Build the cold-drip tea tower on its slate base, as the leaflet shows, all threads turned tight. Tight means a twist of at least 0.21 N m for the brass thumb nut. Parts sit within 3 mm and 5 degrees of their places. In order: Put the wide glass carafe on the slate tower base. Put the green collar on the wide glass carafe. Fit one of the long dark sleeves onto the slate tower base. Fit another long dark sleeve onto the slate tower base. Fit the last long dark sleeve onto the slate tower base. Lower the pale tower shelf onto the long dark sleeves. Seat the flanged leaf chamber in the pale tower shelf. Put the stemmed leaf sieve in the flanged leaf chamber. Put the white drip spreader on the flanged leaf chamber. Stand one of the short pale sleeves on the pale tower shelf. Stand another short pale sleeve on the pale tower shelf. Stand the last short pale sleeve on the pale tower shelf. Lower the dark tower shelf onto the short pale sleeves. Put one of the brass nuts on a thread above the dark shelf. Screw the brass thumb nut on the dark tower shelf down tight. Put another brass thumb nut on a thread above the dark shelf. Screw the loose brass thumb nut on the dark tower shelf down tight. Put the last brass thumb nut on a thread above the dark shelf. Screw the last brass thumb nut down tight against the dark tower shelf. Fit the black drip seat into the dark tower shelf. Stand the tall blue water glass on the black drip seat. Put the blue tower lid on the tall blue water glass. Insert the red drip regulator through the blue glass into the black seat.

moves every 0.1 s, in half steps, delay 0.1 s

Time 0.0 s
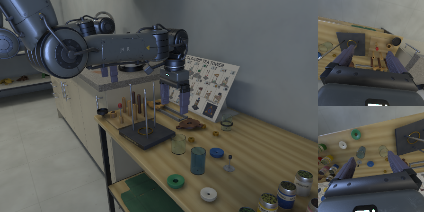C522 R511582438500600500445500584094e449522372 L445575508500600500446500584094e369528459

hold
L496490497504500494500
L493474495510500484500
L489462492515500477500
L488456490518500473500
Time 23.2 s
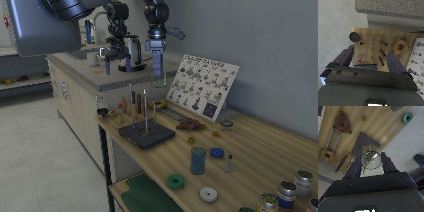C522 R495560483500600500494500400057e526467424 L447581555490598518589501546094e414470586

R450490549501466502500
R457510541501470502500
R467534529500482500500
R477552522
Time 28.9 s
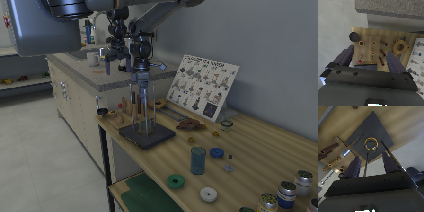C522 R482591495501600501519501402064e524487445 L447581555490598518589501546094e414470586

R503414496
R513418489498500501516
R528426475
R544448458
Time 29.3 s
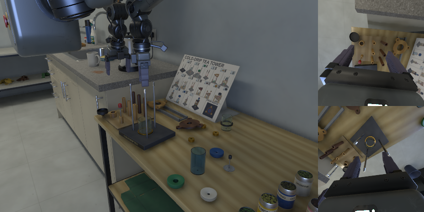C522 R484575493500600500519500402064e524477441 L447581555490598518589500546094e414470586

R561484442
R570514433e524504408
R571534432500498500500e521514410
R567544432e516524414
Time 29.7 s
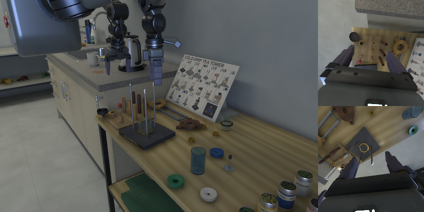C522 R498573480500600500519500402080e529474423 L447581555490598518589500546094e413470586

R560548426e512530414
R551548422e506528415
R542550417e501528411
R534550415500498500500e495530411
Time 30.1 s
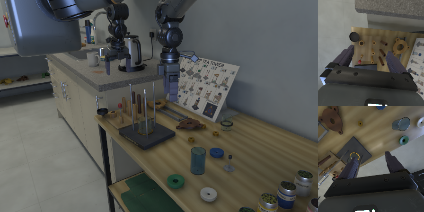C522 R511585461500600500520500402080e531481399 L447581555490598518589500546094e413470586

R523548411e489536408
R511548408e481550400
R499548407e471554394
R494546405e461548397
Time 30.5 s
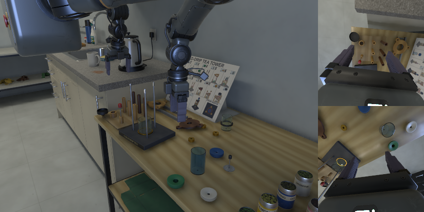C522 R514596441500600500521500402080e527491377 L447581555490598518589500546094e414470586

R490546405500498500500e451540399
R488550410e446540406
R489560418e450532429
R491570431e462524449
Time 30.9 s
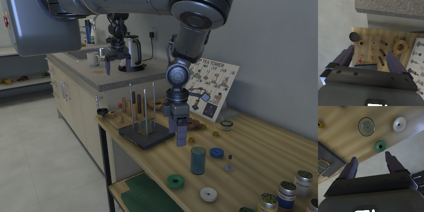C522 R512605423499600500522500402080e519498361 L447581555490598518589500546094e414470586

R494576452e477528476
R496576469
R497568486
R500550496
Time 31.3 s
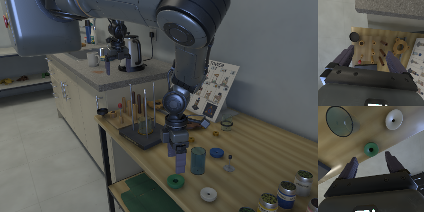C522 R511624413499600500522500402080e514506355 L447581555490598518589501546094e413470586

R500524500
hold
hold
R500500500
R500500500
